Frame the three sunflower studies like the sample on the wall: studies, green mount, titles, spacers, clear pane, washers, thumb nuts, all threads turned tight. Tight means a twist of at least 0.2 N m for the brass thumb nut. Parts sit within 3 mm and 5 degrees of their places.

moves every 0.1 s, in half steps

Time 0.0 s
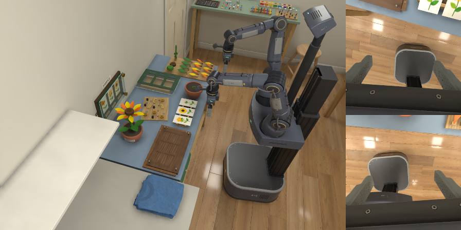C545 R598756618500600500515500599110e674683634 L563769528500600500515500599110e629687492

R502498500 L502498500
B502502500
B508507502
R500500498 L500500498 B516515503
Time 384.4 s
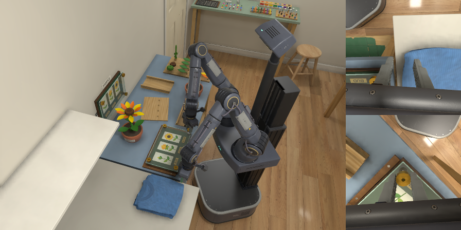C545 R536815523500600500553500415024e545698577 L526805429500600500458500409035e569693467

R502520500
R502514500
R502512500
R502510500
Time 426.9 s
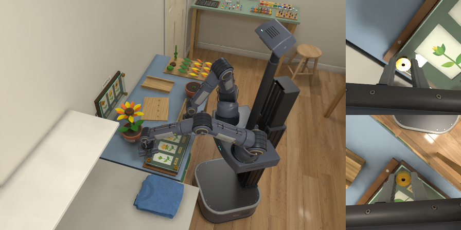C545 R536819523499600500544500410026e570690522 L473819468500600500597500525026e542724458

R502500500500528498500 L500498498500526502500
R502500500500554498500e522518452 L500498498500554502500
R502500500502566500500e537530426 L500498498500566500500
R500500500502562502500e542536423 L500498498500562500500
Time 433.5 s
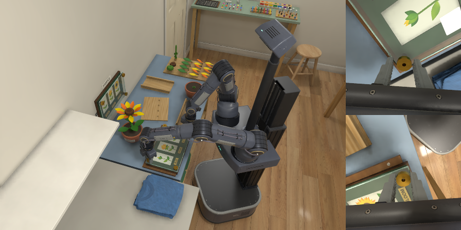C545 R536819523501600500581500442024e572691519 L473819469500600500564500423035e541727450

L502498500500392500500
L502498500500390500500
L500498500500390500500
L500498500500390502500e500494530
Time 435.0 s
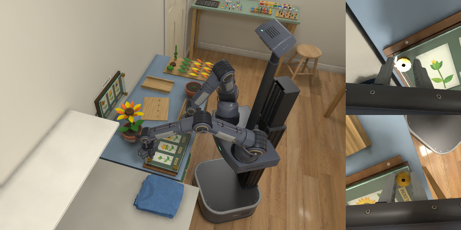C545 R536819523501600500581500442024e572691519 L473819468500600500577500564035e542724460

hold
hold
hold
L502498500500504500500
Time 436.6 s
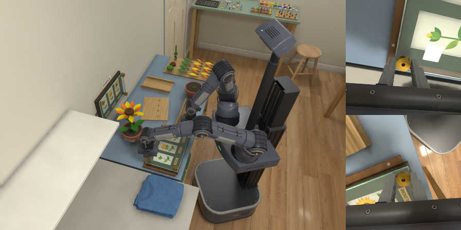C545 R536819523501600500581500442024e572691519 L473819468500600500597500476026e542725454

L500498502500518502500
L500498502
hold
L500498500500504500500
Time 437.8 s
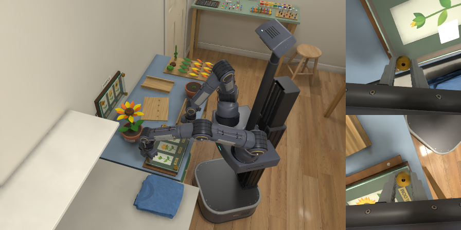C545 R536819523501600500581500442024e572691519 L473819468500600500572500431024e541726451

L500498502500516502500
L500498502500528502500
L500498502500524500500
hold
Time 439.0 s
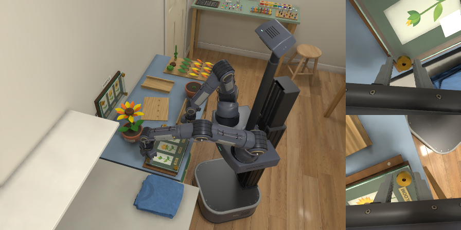C545 R536819523500600500581500442035e572691519 L473819469500600500561500421035e541726450

R501476504500494500500 L504476499500498500500
R503454508500484500500 L507454491502494500500
R505440525500456500500 L518434472502480500500e526456489
R507440539500430500500 L528426453500468500500e534444482
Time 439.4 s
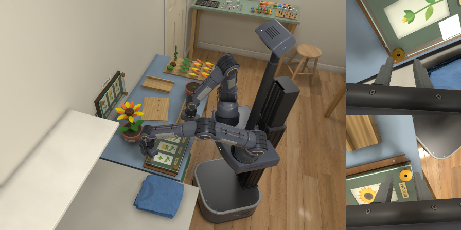C545 R536810527500600500592500461035e578686525 L475809464499600500569501427035e545721448

R506442549500416500500 L533420444500462500500
R504446551500414500500 L533428444500462500500
R504450551502414500500 L526444451500468500500
R504452547502418500500 L520460466500476498500
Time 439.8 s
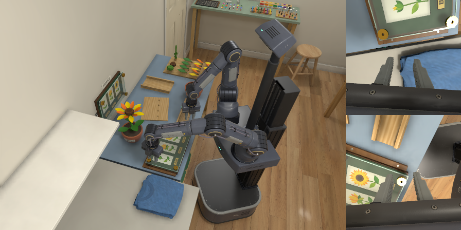C545 R537799537500600500598500521035e584679545 L481795454499600500584501446035e553709443

R505464537502436500500 L510480483500488498500
R503474527500454500500 L505492495
R502486512500478500500
hold
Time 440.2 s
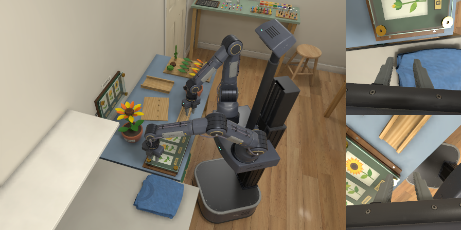C545 R537794541500600499588500547035e587678559 L481794453500600500586500449035e555708442

R502498500502500500500
hold
hold
hold
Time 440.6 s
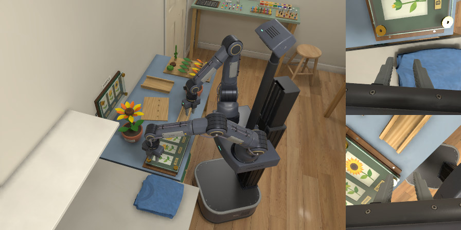C545 R537794541500600500588500547035e588678559 L481794452500600500586500449035e555708442

hold
hold
hold
hold
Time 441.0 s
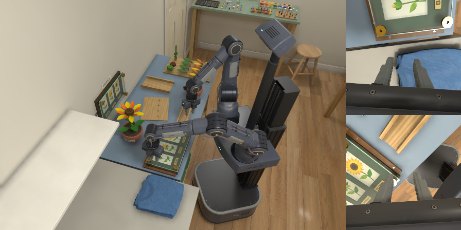C545 R537794541500600500588500547035e588678559 L481794452500600500586500449035e555708442

hold
hold
hold
hold
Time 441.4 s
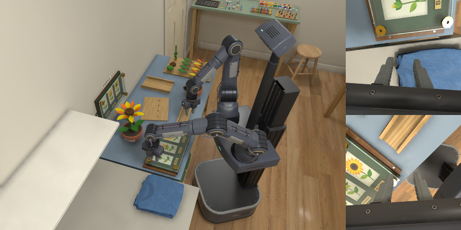C545 R537794541500600500588500547035e588678559 L481794452500600500586500449035e555708442

done
